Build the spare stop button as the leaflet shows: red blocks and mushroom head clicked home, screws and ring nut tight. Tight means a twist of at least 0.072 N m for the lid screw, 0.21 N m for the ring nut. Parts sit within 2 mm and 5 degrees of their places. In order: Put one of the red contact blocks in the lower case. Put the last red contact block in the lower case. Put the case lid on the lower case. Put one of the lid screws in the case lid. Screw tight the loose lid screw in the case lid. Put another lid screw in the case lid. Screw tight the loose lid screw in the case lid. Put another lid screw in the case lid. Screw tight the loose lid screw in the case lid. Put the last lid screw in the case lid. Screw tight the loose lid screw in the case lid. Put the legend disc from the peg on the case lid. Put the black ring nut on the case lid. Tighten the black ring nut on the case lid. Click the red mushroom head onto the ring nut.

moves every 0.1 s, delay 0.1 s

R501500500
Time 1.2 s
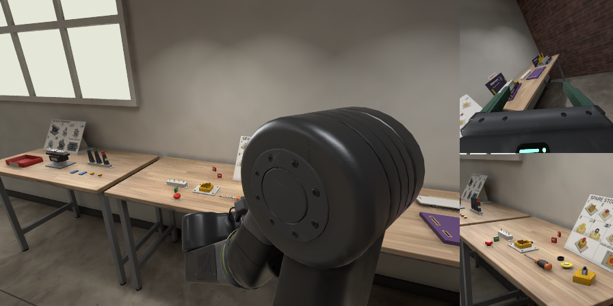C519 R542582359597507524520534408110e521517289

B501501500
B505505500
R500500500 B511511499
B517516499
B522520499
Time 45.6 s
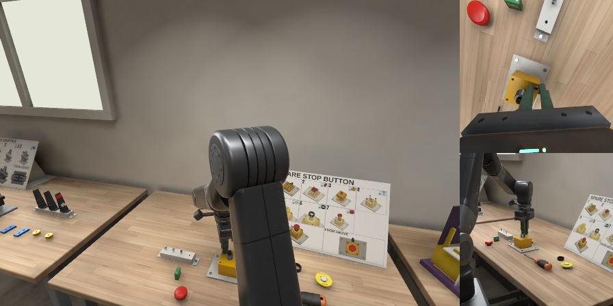C519 R496645399500600500468500595014e509529327

R501499499500442500500
R501499499500442500500
R500499499500442500500
R500499499500442500500
R501499499500442500500
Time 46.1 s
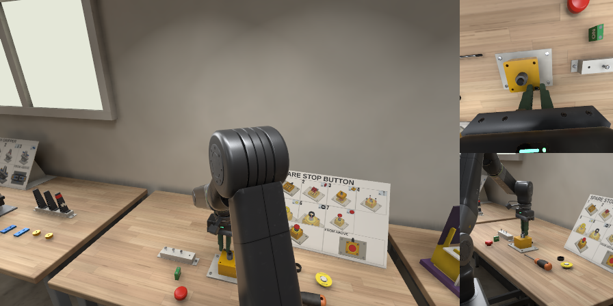C519 R496644399500600500401500512014e508529327

R501500499500442500500
R501500499500442500500
R501499499500442500500
R501499499500442500500
R501499499500442500500
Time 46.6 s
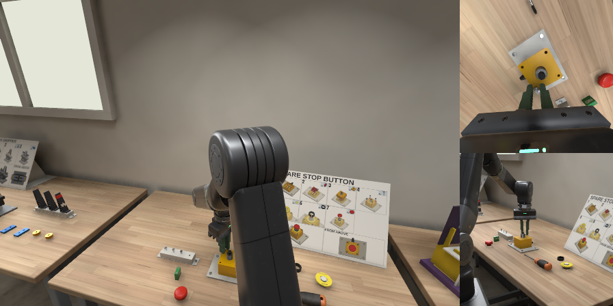C519 R496645399500600500446500416014e508529327

R500499499500441500500
R500499499500441500500
R501499499500442500500
R501499499500442500500
R501499499501442500500
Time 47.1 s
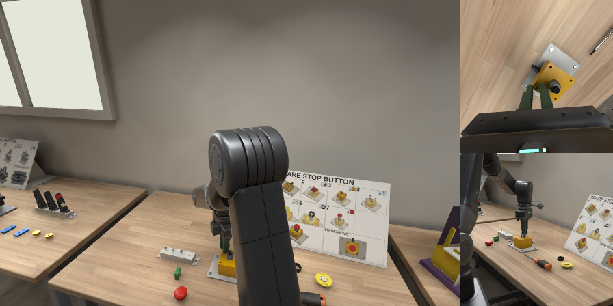C519 R496644400501600500562499421014e508529327

R501500499501442501500
R501499499500442500500
R500499499500446500486
R500499499500467500500
R501499499500489500500
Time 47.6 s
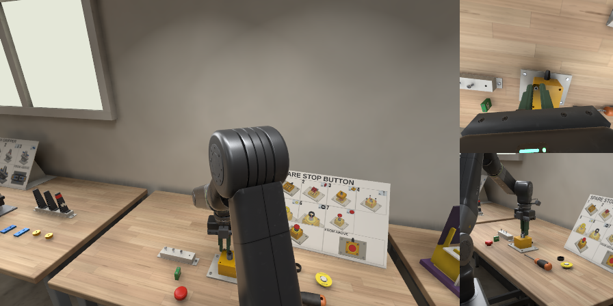C519 R496644400500600500600500508014e508529327

hold
hold
hold
R501500499500525500500
R501500499500550500500
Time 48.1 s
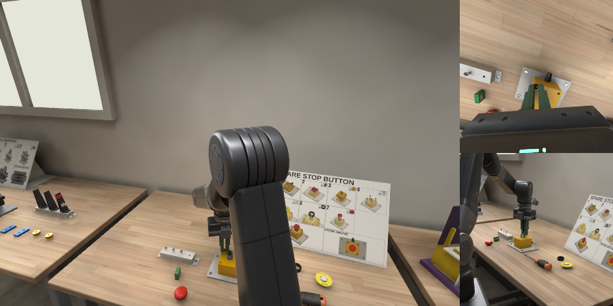C519 R496644400500600500599500512007e509529327

R501500499500557500500
R501500499500558500500
R501500499500558500500
R501500499500558500500
R501500499500558500500
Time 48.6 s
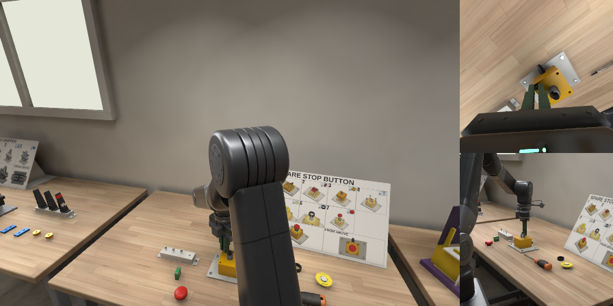C519 R496645400500600500564500423007e509529327

R501500499500558500500
R501500499500558500500
R501500498500559500500
R501500498500559500500
R501499498500558500500
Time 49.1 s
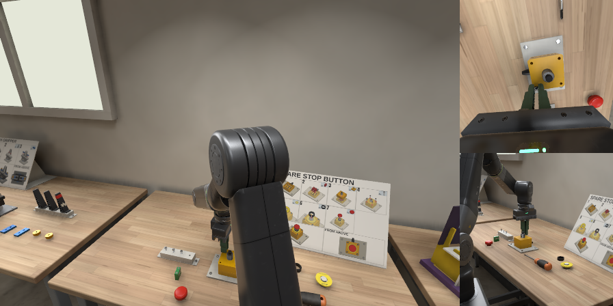C519 R496645400500600500458500409007e509529327

R501500498499558500500
R501500498499558500500
R501500498500558500500
R501500498500558500500
R501500498500558500500
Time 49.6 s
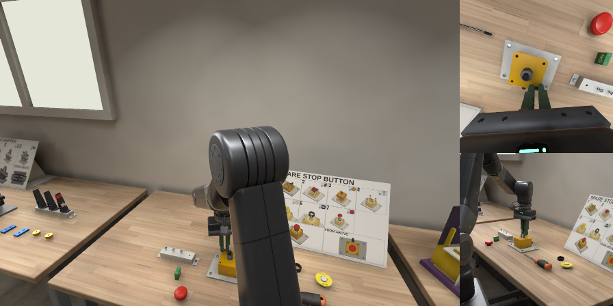C519 R496645400500600500400500498008e509529327

R501500498500558500500
R501500499500558500500
R501500499500559500500
R501500499500559501500
R501500499500558501500
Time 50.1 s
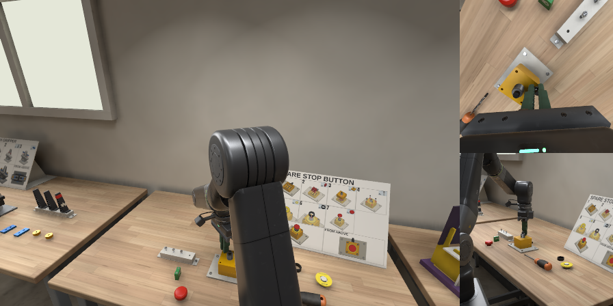C519 R496645400500600500465500594008e509529327

R501500499500558500500
R501500499500558499500
R501500499500558500500
R501499499500554500510
R501499499500533500506
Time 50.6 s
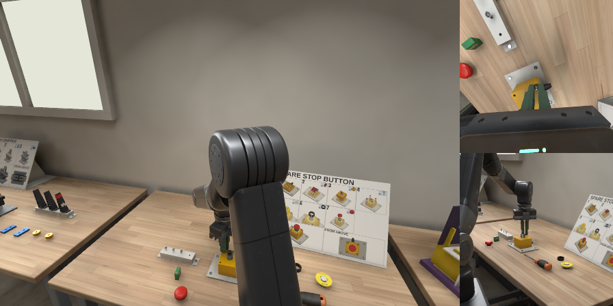C519 R496645400500600500561500579008e509529327

R501499499500511500500
hold
hold
hold
hold
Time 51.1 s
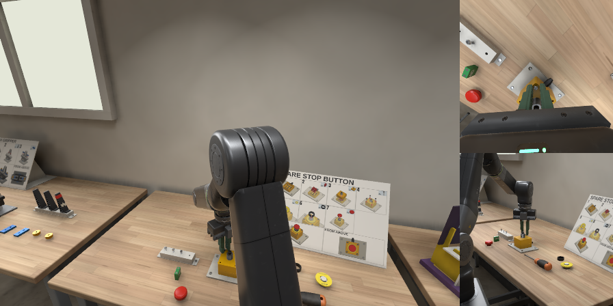C519 R496645400500600500582500558014e509529327

hold
R500500499500475500500
R500500499500450500500
R501499499500443500500
R501499499500442500500
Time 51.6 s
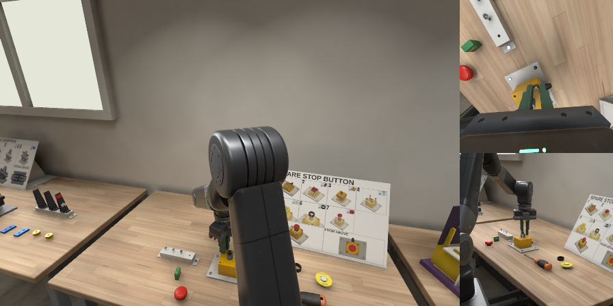C519 R496645400500600500545500589014e508529327

R501499499500442500500
R500499499500442500500
R500499499500442501500
R501499499500442501500
R501499499500441500500
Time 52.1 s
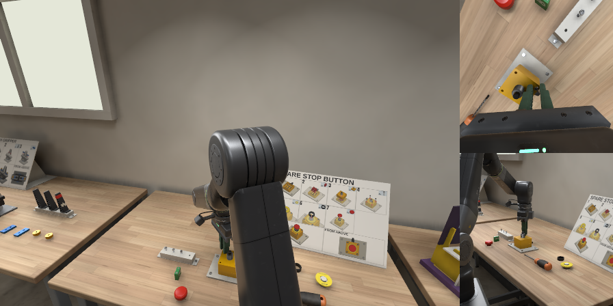C519 R496645400500600500439500579014e508529327

R501500499500441500500
R500500499500442500500
R501499499500442500500
R501499498500442500500
R501499499500442500500
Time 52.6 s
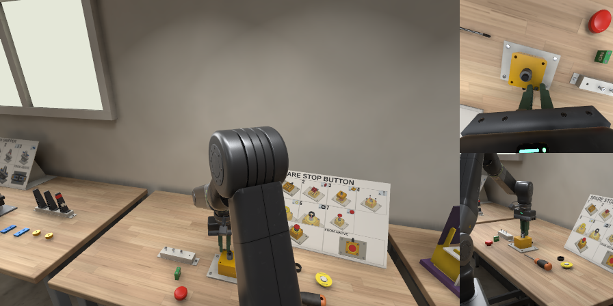C519 R496645400500600499402500479014e508529327

R500499499500442500500
R500499499500442500500
R501500499500442500500
R501500499500442500500
R501499499500442500500
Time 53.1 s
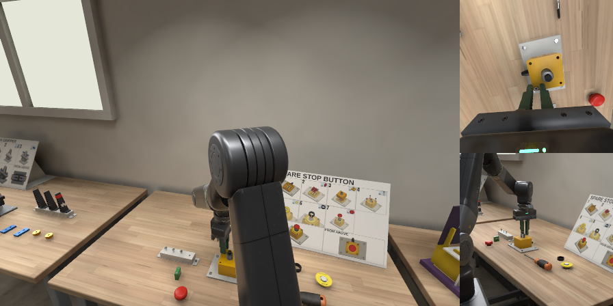C519 R496645400501600499476500403014e508529328

R501499499500441501500
R501499499500441501500
R501499499501442500500
R500499499501442500500
R500499499500442500500
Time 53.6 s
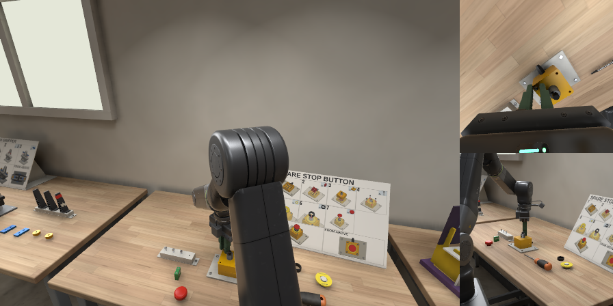C519 R496645400500600500578500437014e508529327

R501499499500442500500
R501499499500446500486
R501499499500467500500
R500500499500489500500
hold
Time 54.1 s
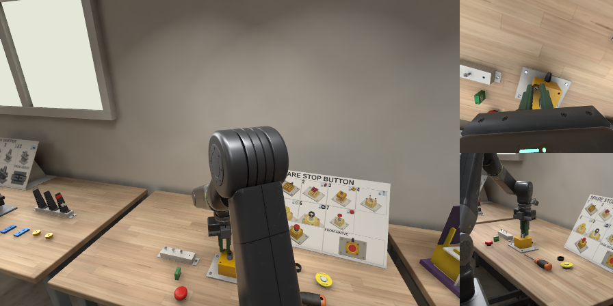C519 R496645400500600500599500517014e508529327

R501499499
hold
hold
hold
R501499499500525500500
R501499499500550500500
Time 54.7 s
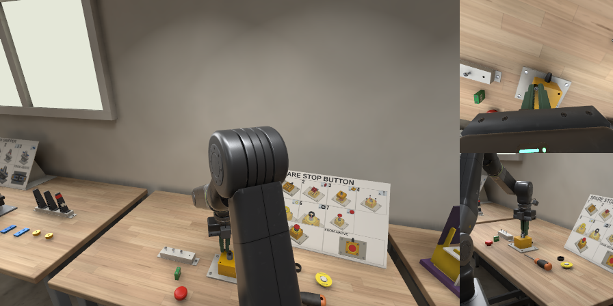C519 R496645400500600500599500512008e508529327

R501499499500557500500
R501499499501558500500
R501499499500558500500
R501499499500558500500
R501499499500558500500
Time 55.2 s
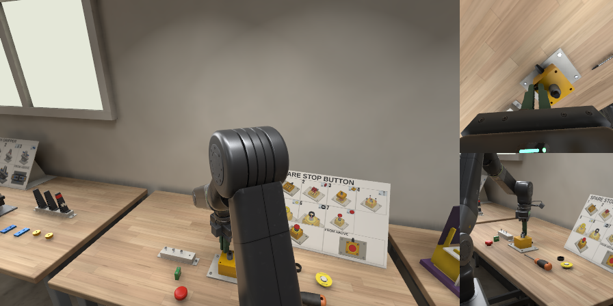C519 R496645400500600500545500411008e509529327

R501499499500558500500
R501499499500558500500
R501499499500558500500
R501499499500558500500
R501499499500559500500
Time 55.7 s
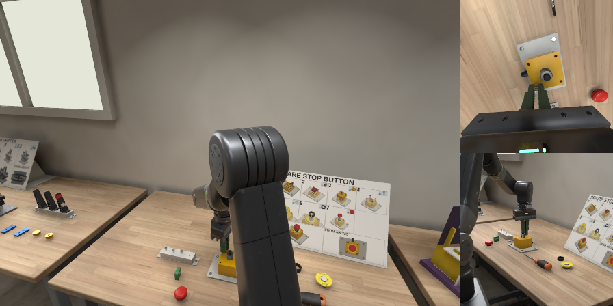C519 R496645400500600500440500420008e509529327

R501499499500559500500
R501499499500558500500
R501499499500558500500
R501499499500558500500
R501499499500558500500
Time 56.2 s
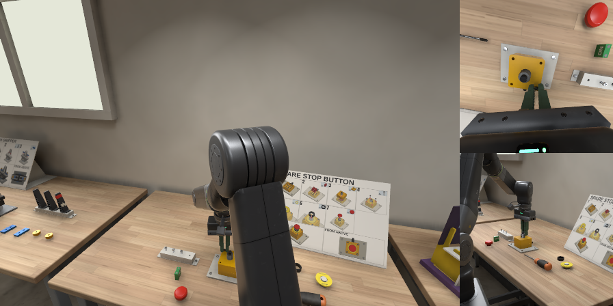C519 R496645400500600500400500509008e509529327

R501499499500558500500
R501499499500558500500
R501499499500558500500
R501499499500558500500
R501499499500559500500
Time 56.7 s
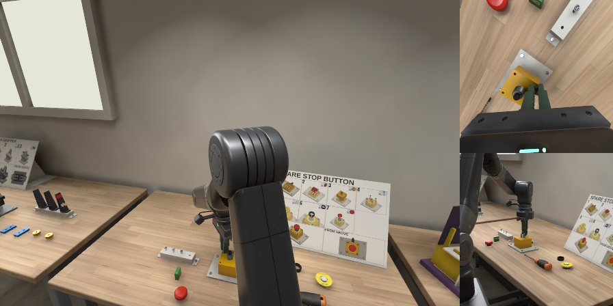C519 R496645400500600500465500594008e508529327

R501499499500559500500
R501499499501558500500
R501499499501558500500
R501499499500554500510
R501499499500533500507
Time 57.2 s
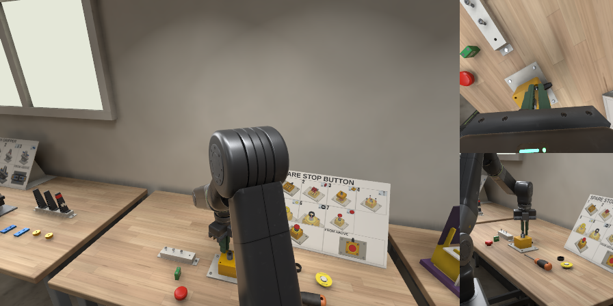C519 R496645400500600500569500573008e509529327

R501499499500511500500
hold
hold
hold
hold
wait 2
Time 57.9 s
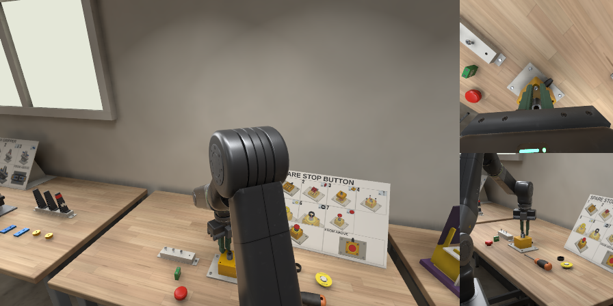C519 R496645400500600500581500558015e509529327

R500500499500475500500
R500500499500450500500
R500499499500443500500
R501499498500442500500
R501499499500442500500
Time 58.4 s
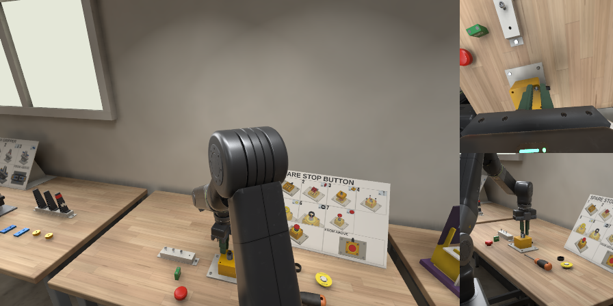C519 R496645399500600500513500599015e508529327

R501499499500442500500
R501499499500442500500
R501499499500442501500
R500499499500441501500
R500499499500441500500
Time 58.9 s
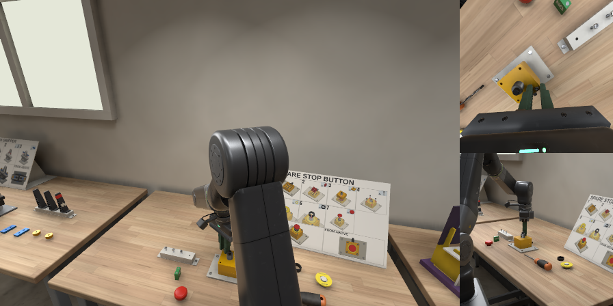C519 R496645400500600500423500564015e508529327

R500500499500442500500
R501500499500442500500
R501499499500442500500
R501499499500442500500
R501499499500442500500
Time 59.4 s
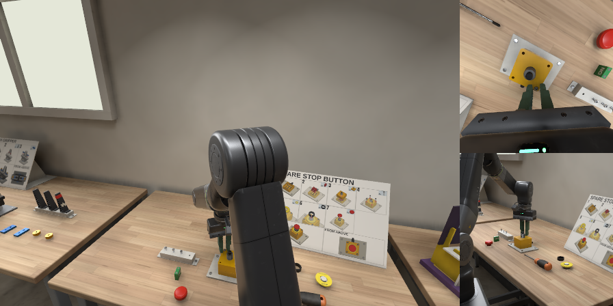C519 R496645400500600499409500458015e508529328

R501499499501442500500
R501499499501442500500
R501499499500442500500
R500499499500442500500
R500500499500442500500
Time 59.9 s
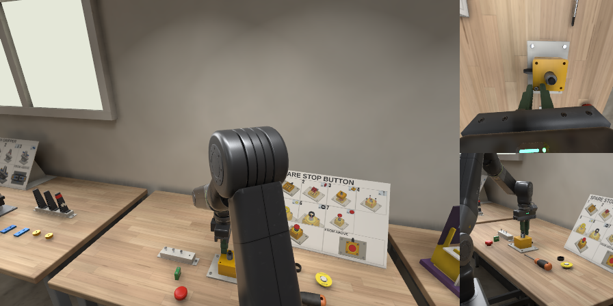C519 R496645400500600500499500400015e508529327

R501499499500441500500
R501499499500441500500
R501499499500442500500
R500499499500442500500
R500499499500442500500
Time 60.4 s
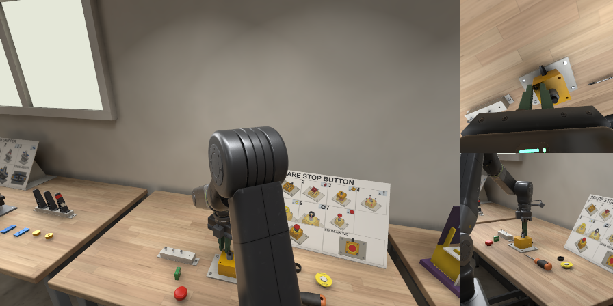C519 R496645400500600500594499466015e508529327

R501500499500446500486
R501500499500467501500
R501499499501489501500
hold
hold
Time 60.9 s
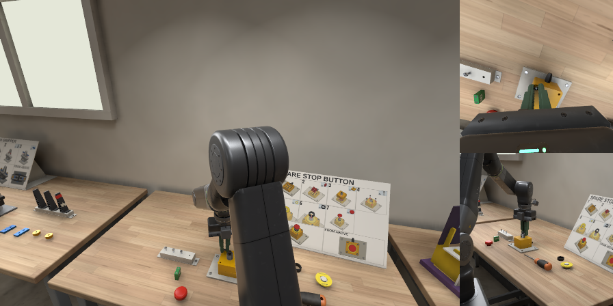C519 R496645400500600500598500518008e508529327

hold
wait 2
R501499498500525500500
R501499498499550500500
R501499498499557500500
R501499498500558500500
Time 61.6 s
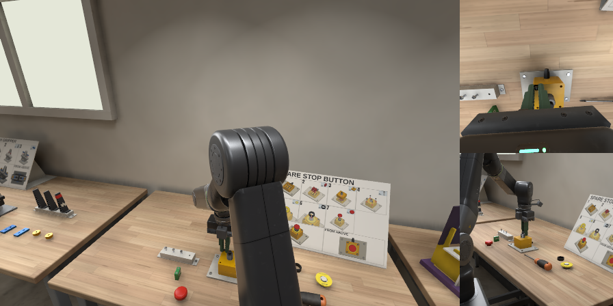C519 R496645400500600500595500469008e509529327

R500499498500558499500
R500499498500558500500
R500499498500558500500
R500499498499558500500
R500499499499558500500
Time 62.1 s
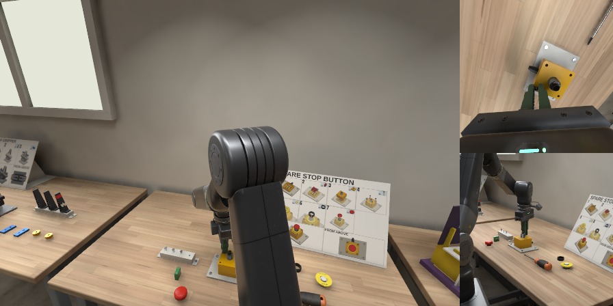C519 R496645399501600500514500401008e508529327

R500499499500559501500
R500499499500559501500
R500499499500558500500
R500499499500558500500
R500499499500558500500
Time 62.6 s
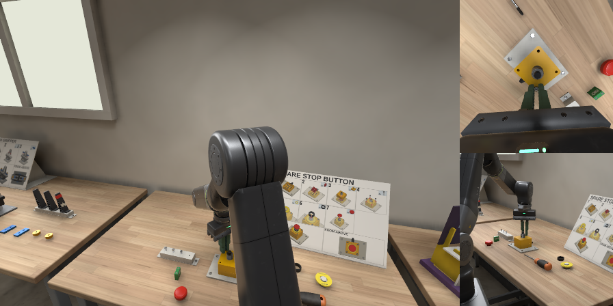C519 R496645400500600500417500445008e508529328

R500499499500558500500
R501499499500558500500
R501499499501558500500
R500499499501558500500
R500499499500558500500
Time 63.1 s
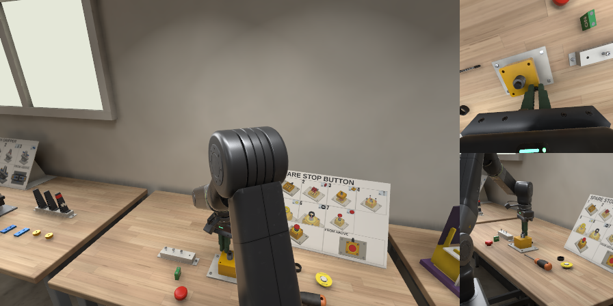C519 R496645400500600500414500551008e508529328

R500499499500559501500
R501499499500559501500
R501499499500558500500
R501499499500558500500
R501499499501558500500
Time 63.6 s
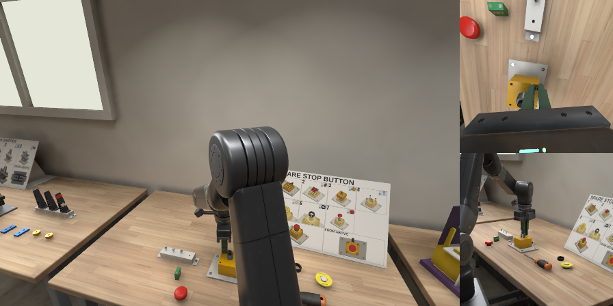C519 R496645400500600500509500600008e508529328

R501499499501558500500
R501499499500554500510
R501499498500533500506
R501499498500511500500
hold
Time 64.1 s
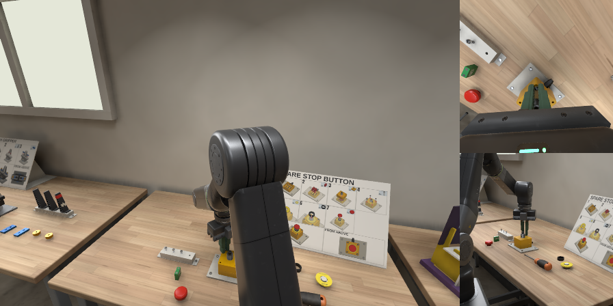C519 R496645399500600500581500558016e509529327

R500499499
hold
hold
hold
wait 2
R501499499500477500500
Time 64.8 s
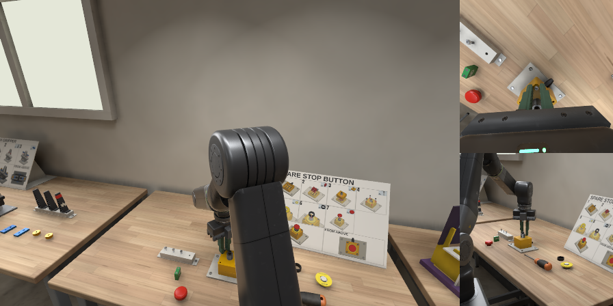C519 R496645399500600500581500558014e508529327

R501499499500454500500
R501499499500448500500
R501499499500447500500
R500499499500446500500
R500500499500446500500
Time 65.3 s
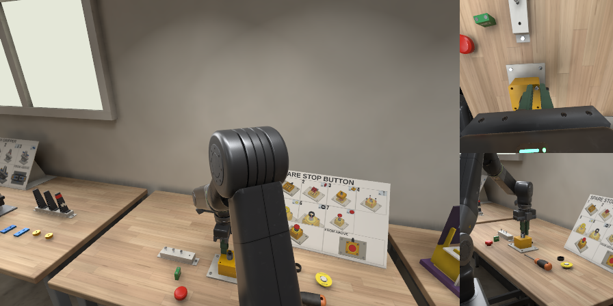C519 R496645399500600500509500600014e508529327

R501500499500447500500
R501499499500447500500
R501499499500447500500
R500499499500447500500
R500499499500446500500
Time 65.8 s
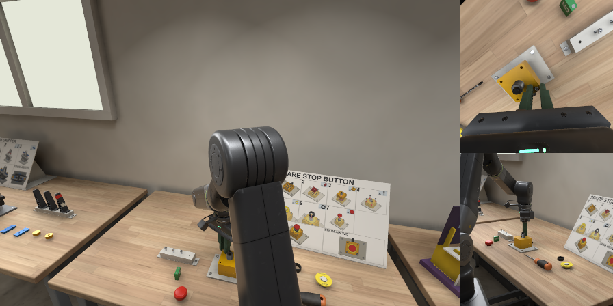C519 R496645399500600500414500550014e508529328

R501499499500446500500
R501499499500447500500
R501499499500451500486
R501499499500469500500
hold
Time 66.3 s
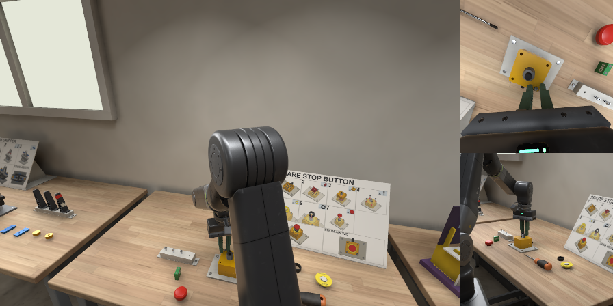C519 R496645399500600500405500468014e508529327

hold
hold
hold
R500500499500523500500
R500500499500545500500
R500500499500552500500
